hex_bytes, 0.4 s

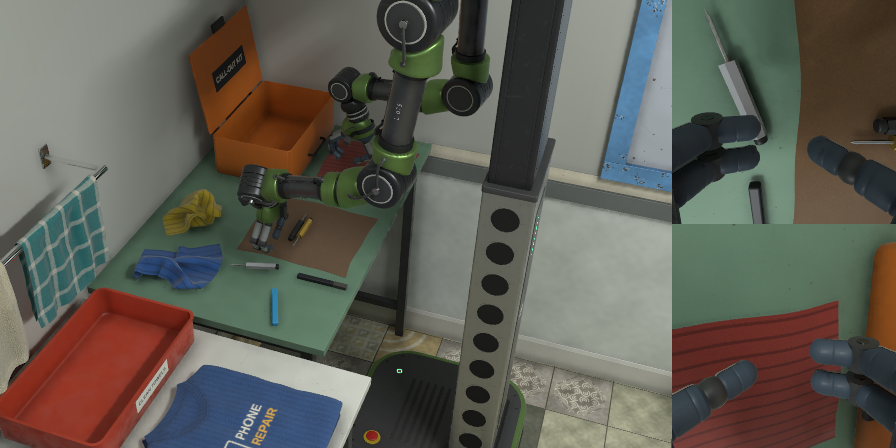R 41 1313 2026, -26 96 9, -90 -27 33, 33, tips 0 -26 129, 12 25 131, -12 25 130. L -152 1346 1689, -4 100 0, 46 2 89, 30, tips 0 24 129, 12 -23 130, -12 -23 131. Base. Camera 1401, 1 60 80, 100 -1 0

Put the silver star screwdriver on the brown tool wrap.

800800800800800800BBE8008008008008008008008008008346EA8457D979F50FC34800800800800800800800800800800800800
